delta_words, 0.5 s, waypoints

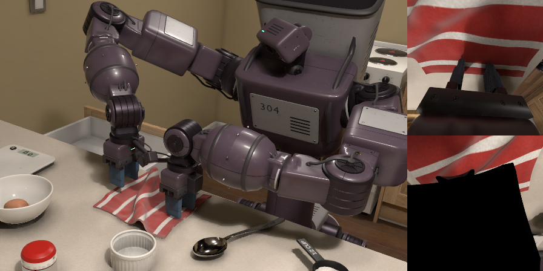R -160 577 1048, 0 100 1, -55 1 -83, 40. L -15 594 952, 1 100 0, 59 0 81, 40. Camera 1525, 3 40 92, 100 -6 0

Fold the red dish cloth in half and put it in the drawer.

R left 1 down 26 near 3 L right 3 down 9 away 4 cw 1
